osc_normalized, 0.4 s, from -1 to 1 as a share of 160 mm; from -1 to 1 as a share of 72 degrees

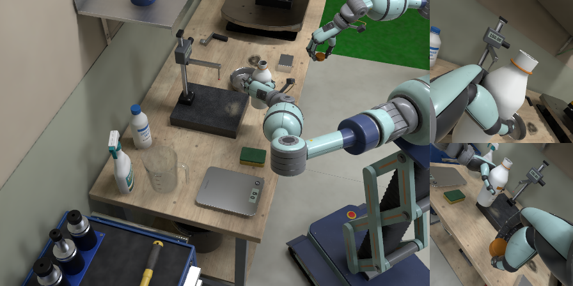R 495 123 273, -1 0 -100, 38 93 0, 28, tips 15 25 124, 24 68 126, 6 67 125, -10 43 56. L 515 368 241, 71 -57 -41, -64 -76 -5, 45, tips 16 -12 123, 21 -71 124, 4 -74 124, -13 -79 121. Camera -519 1076 1362, 58 -28 -76, -47 -88 -2

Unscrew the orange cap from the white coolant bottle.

[0.000, 0.000, 0.000, 0.000, 0.000, 0.000, 0.73, 0.000, 0.000, 0.000, 0.000, 0.000, 0.000, 0.000, 0.000, 0.000, 0.000, 0.000, 0.000, -0.057, 0.392, 0.111, -0.004, -0.007, 0.101, 0.38, 0.000, 0.000, 0.000, 0.000, 0.000, 0.000, 0.000, 0.000, 0.000, 0.000, 0.000, 0.000]
